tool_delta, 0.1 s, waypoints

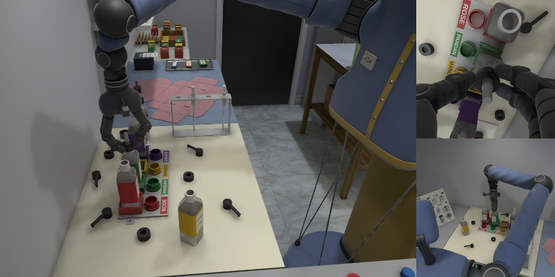R -232 522 764, 2 100 0, -94 2 -35, 25, tips 0 -24 176, 15 22 177, -15 25 178. Base. Camera 710, 0 55 83, 100 0 0

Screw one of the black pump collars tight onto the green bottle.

R499500500500500515485t500517494i500492497m500485495 B500500501
